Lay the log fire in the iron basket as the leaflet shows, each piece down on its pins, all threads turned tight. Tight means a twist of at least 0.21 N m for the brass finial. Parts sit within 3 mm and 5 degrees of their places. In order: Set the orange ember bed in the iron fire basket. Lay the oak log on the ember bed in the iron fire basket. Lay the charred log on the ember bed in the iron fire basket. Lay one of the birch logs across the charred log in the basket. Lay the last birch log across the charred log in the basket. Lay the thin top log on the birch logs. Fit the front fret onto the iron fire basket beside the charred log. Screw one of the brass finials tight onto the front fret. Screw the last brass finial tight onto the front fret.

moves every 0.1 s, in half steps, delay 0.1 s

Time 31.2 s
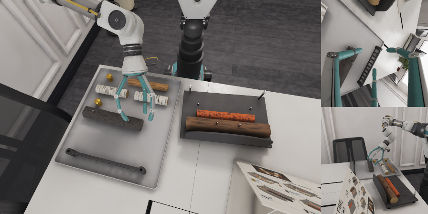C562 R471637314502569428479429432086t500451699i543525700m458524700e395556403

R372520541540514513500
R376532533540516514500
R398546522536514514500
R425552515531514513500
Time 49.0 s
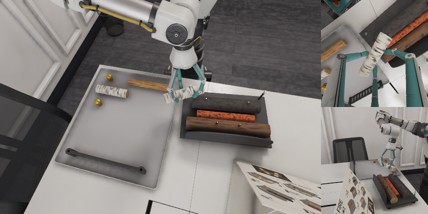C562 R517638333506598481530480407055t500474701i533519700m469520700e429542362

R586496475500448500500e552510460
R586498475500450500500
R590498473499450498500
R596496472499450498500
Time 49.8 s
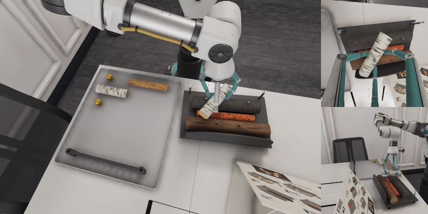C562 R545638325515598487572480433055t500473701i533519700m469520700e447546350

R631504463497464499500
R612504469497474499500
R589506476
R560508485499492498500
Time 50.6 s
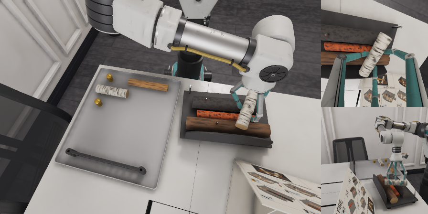C562 R570641317518598490584480450055t500473701i533519700m469520700e471553342

R503498501
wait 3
R501504502499502503500
R500512500499504503500
R500518500
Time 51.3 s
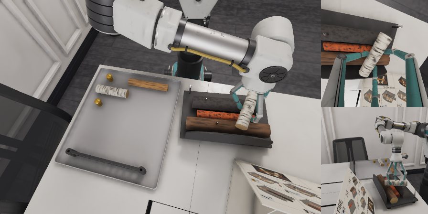C562 R570641317518598489584479450055t500473701i533519700m469520700e471553342

R501522502499502503500
R501522502
R501520502
R503518501
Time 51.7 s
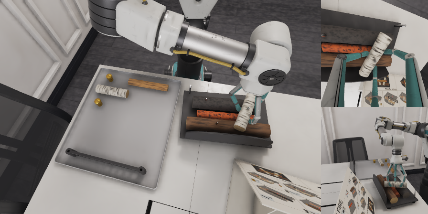C562 R570645317516598489584480449055t500473701i533519700m469520700e473554341

R501514502
hold
R501504502
hold
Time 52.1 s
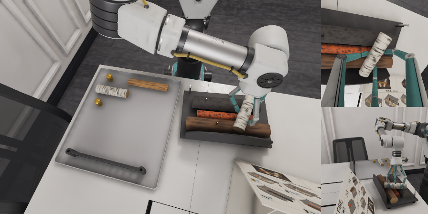C562 R570647316516598489584480449055t500474701i533519700m469520700e473555341

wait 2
Rt500484500i511507500m488507500
Rt500482499i520511499m480511499
Rt500482500i521513500m479513500
Rt500490499i508505499m491505499
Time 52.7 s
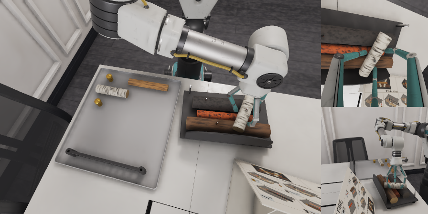C562 R569647316516598489584480449078t500462700i543524700m459526700e473556341

Rt500501500i495497500m504497500
Rt500505500i491495500m508494500
Rt500506500i493496501m506495500
Rm503497500
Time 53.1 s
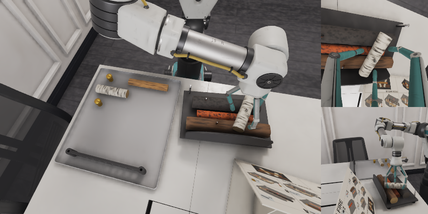C562 R569647316516598489584480449085t500457700i545526699m455527700e473556341

hold
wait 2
R501468504t500499500i496497500m504497500
R494440506498502501500
R459428515488508502500i496497500m504497500e458440520
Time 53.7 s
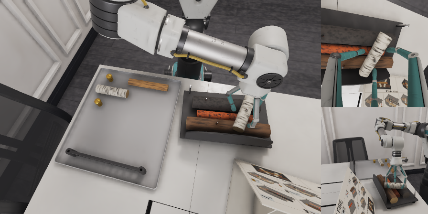C562 R569647317516598489584480449079t500459700i542524700m458524700e473555341

R416440527478516503500i499500500m501500500e428426531
R383460533471522503500t500507499i491495499m509495499e400422542
R364476535471526501500t500500499i498499500m502499500e392434549
R357486531472530498500t500498500i499500500m501499500e383444556
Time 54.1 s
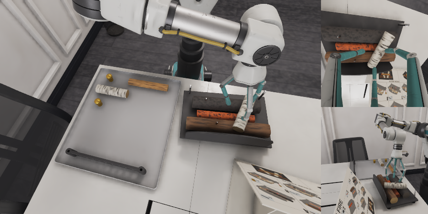C562 R560637319514597479580476445070t500461699i537521700m463521699e464545345

R355490527473532496500i502501500e380462559
R355494525475534493500e380476563
R354496523476536491500e373490570
R355498525479540488500e369502577
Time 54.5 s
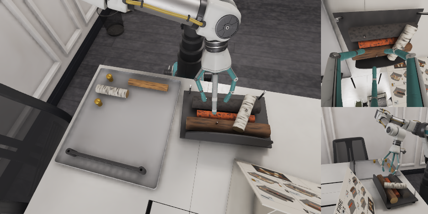C562 R537635322512592462570466437070t500459699i536521700m465520699e445537354

R354498528482542483500e363512592
R355498533488544481500
R357498539491544478500
R360498547497544476500
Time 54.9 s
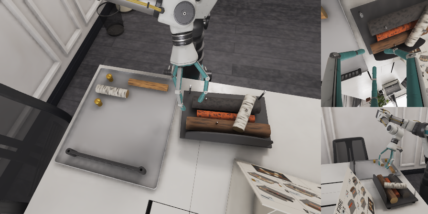C562 R511635326510586450549452427070t500459699i536521699m465520699e419540372

R361500552502544474500
R363500558507544477500
R366500561512544479500
R369502563518544484500
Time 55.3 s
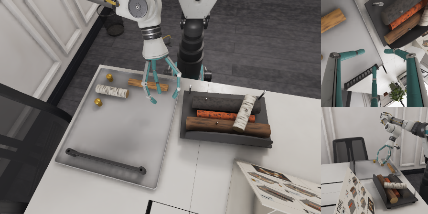C562 R491635332510585448527447419070t500459699i536521699m465520699e402547391

R371504564519542488500
R372506566520540491500
R372510566520538496500
R374514565519536500500
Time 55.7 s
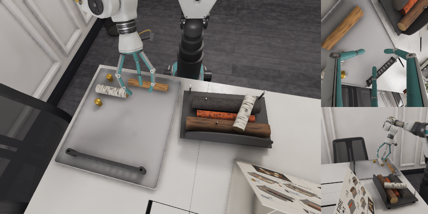C562 R470636342506589454504454411070t500459699i536521699m465520699e390561419

R373518563518534503500
R374528559519532507500e505588628
R378536553517530507500
R399550540516524510500
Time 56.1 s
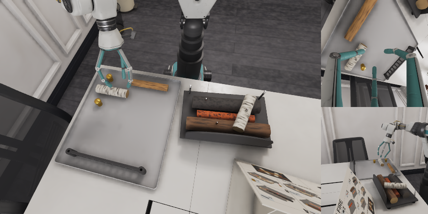C562 R449639352498593462487463408070t500459699i536521699m465520699e388575442

R427556527513520508500
R457544516
R480526509506508505500
hold
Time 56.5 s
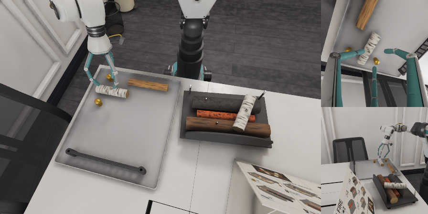C562 R435647358491595470477469408070t500459699i536521699m465520699e390581451

hold
hold
hold
hold
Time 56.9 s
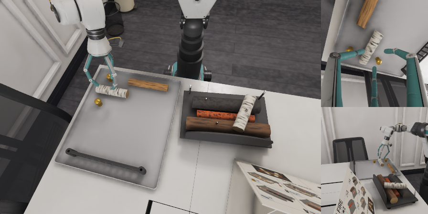C562 R434649359489595472476470408070t500459699i536521699m465520699e390581451

R498522494506500498500
R496548487513498494500
R494572487514498491500
R497578490514498491500
R499566498
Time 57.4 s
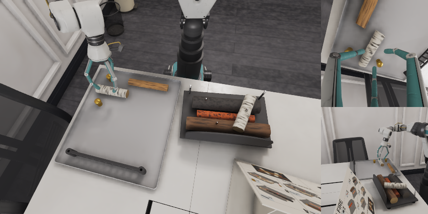C562 R433654357492597476476475406070t500459699i536521699m465520699e389579448

R501550502
R503530501
hold
R503504501
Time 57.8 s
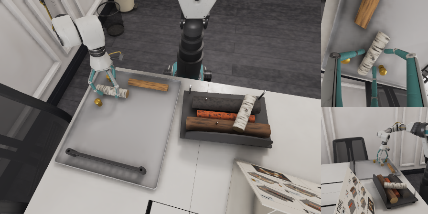C562 R433664357494598480476479405070t500459699i536521699m465520699e388577444

hold
hold
Rt500513500i495497500m505498500
Rt500517500
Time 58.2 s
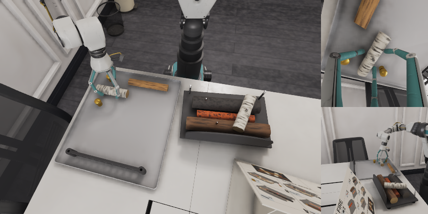C562 R433665357494598480476479405069t500459699i536520699m465520699e388577444

Rt500515500
Rt500515499i498498500m502498500
Rt500519498i497496500m502495500
Rt500521496i496492499m503492499
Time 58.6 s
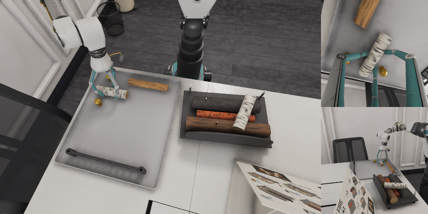C562 R433665357494598480476479405056t500474701i532522700m468522700e388577444

Rt500523494i495488498m504487499
Rt500523492i494482497m505482498
Rt500522493i493478496m506478497
hold
hold
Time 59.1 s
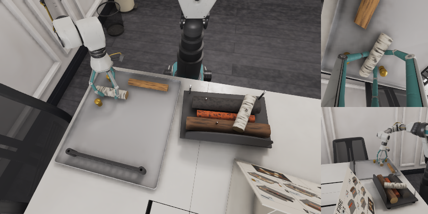C562 R433665357494598480476479405055t500475701i532521700m468521700e388577444

R503482501
R504464501
R514434498500502500500
R527414493500504500500
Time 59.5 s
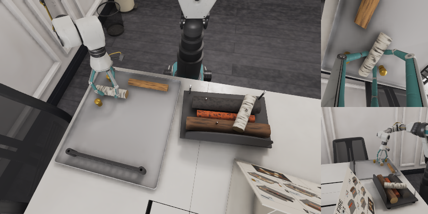C562 R433663357494598480476479405055t500473701i531520699m468519700e388577445

R554402485500510500500
R580402475500516500500
R604414469500522500500
R620430462500528500500
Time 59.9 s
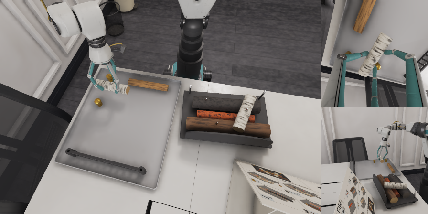C562 R439650355494598480472479406055t500473701i531520699m468519700e388573438

R630448461500534500500
R636460459500540500500
R638472458500544500500
R636480459500546500500
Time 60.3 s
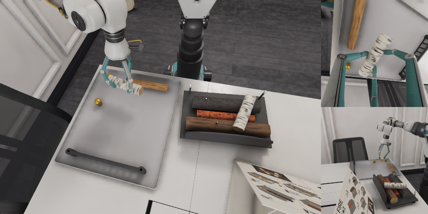C562 R457640349490598481457479412055t500473701i531520699m468519700e392559411

R631486463499548498500
R626490462497550499500
R623494463497550499500
R623496463497550499500e611474381
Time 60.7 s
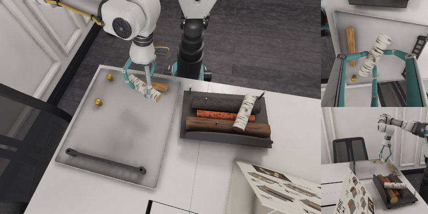C562 R479638341485598485434479428055t500473701i531520699m468519700e411549378

R624498463499550498500e618480389
R630498461499550498500e629484396
R633498458498548501500
R637500456498544501500
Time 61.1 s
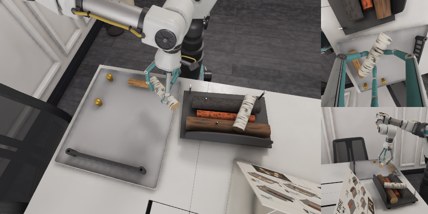C562 R498638335482598489417479449055t500473701i531520699m468519700e431545360

R640502458498538501500
R640502458499534498500
R638502458499528498500
R630502461499524498500e625512456
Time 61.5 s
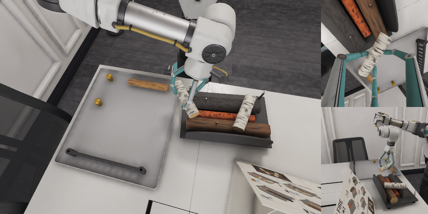C562 R516638329479598493409478465055t500473701i531520699m468519700e447546350

R609504467497516499500
R586506475497510499500
R558510484
R537512490
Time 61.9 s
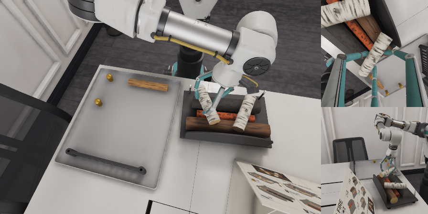C562 R534639323479598495406478476055t500473701i531520699m468519700e465547344

hold
hold
hold
hold
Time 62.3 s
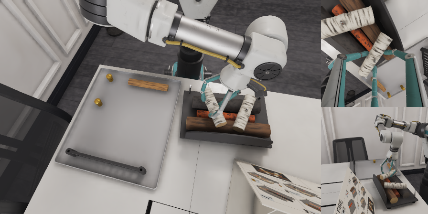C562 R539641322479598495405479476055t500473701i531520699m468519700e469549343

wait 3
R500504500501500497500
R500510500503498497500
R500516500505498496500
R500520500
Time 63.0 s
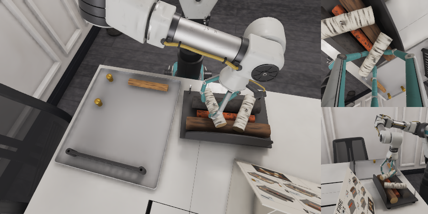C562 R539642321481598496405480476055t500473701i531520699m468519700e468549343

R503520501
R503520501
R503516503
R503514501
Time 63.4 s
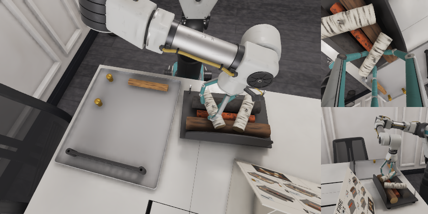C562 R539646321481598497405481475055t500473701i531520699m468519700e468552342

hold
R503504501
hold
hold
hold
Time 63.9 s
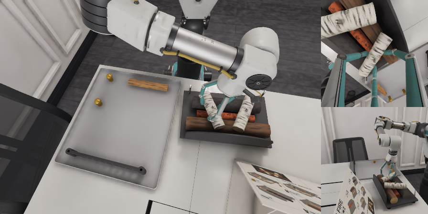C562 R539647321481598497405481475055t500473701i531520699m468519700e468553342

Rt500484500i511506500m489507500
Rt500482499i519511499m480511499
Rt500482500i521513500m479513500
Rt500491499i509506499m492505499
Rt500501499i497497500m505497500
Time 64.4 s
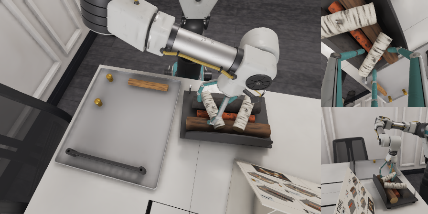C562 R539647321481598497405481475093t500455701i549530699m450529700e468553342

Rt500505499i492494501m508495500
Rt500506500m507496500
hold
Ri499499500
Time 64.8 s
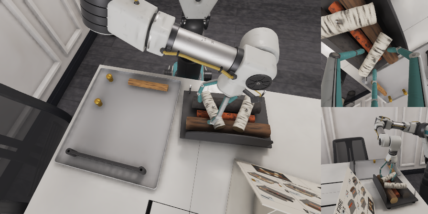C562 R539647321481598497405481475082t500459700i543526700m457525699e468553342

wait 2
R501466504497500499500t500505500i495497500m505497500
R495434506494504495500i491494500m510494500
R470406518483514486500i490494500m510494500
R438402528471528476500t500506499i494497499m506496499
